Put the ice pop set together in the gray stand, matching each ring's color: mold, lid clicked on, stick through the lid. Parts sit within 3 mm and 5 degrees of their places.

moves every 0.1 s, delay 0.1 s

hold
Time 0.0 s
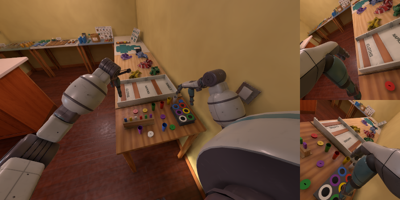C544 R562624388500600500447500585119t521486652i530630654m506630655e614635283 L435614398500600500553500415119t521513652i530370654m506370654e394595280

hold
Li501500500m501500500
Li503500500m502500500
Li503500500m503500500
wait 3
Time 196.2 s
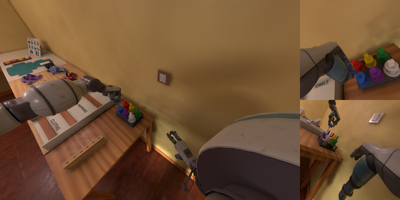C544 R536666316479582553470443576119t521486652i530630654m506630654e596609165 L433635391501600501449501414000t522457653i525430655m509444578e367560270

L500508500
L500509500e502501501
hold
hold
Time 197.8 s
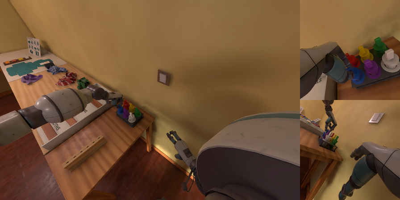C544 R536666317479582553470443576119t521486652i530630654m506630654e596610165 L433651391501600501449501414000t521457653i524429655m509444578e370568271

Lt500501500
Li500499500
Lt501503500i500497500
Lt501507500i499492500m500502503
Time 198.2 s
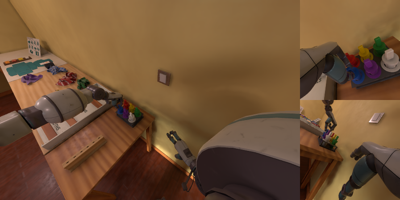C544 R536667316479582553470443576119t521486652i530630654m506630654e596610165 L433651391501600501449501414002t521459653i524427655m509444578e370568270

Lt500506500m500500505
Lt500503500i499496500m500501510
hold
Lt500499500m500499505
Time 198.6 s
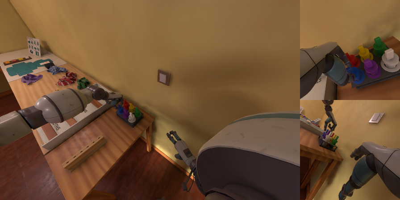C544 R536666317479582553470443576119t521486652i530630654m506630654e596610165 L433651391501600501449501414011t522464653i523420655m509446586e370568270

L500496500m500500503
L500488501m500500503e498490502
L499477502t499504500i499496500m500501504
L497469504t500508500i499492500
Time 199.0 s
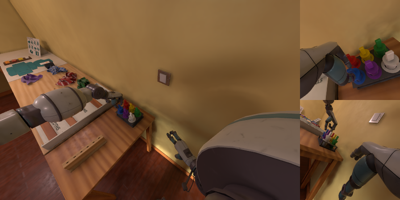C544 R536666316479582553470443576119t521486652i530630654m506630654e597609165 L433647391501600501450501414010t522464653i523420655m509446591e369567270

L495466507499501500500t500510500i499490500
L494466511499501501500t500511500i499489500
L494472512t500509500i499491500e502483507
L495480509
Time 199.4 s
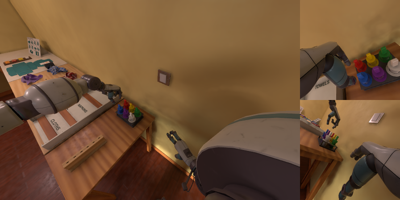C544 R536666316479582553470443576119t521486652i530630654m506630654e596610165 L431633395500600501449500414028t521475653i522408655m509446593e369560272

L497488505
L499494502
hold
hold
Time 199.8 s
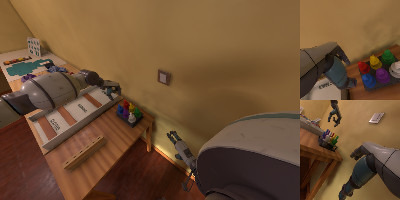C544 R536666316479582553470443576119t521486652i530630654m506630654e596609165 L430628396500600500449500414034t521479653i521404655m509446593e369556273

hold
hold
hold
hold
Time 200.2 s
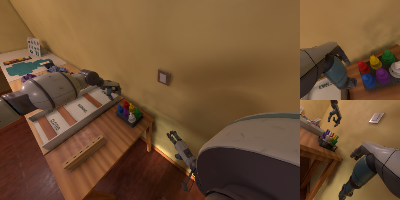C544 R536666316479582553470443576119t521486652i530630654m506630654e596609165 L430629396500600500449500414034t521479653i521404655m509446593e369556273

hold
hold
hold
hold
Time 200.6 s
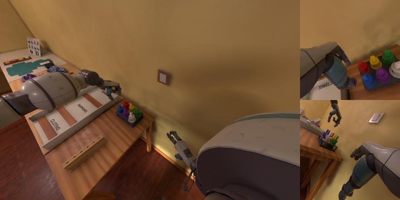C544 R536666316479582553470443576119t521486652i530630654m506630654e596609165 L430629396500600500449500414034t521479653i521404655m509446593e369556273

done
